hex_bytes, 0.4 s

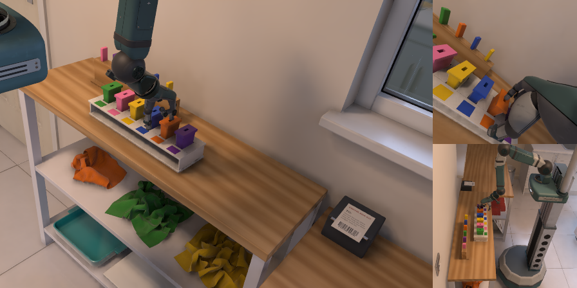R -64 623 953, 3 100 4, 70 -5 71, 43, tips 15 7 124, 14 86 125, 7 44 74. Camera 737, 9 58 81, 99 -15 0

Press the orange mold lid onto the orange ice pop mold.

95D98B5A77FA82278DBD38018988007FA76D7FD800800800
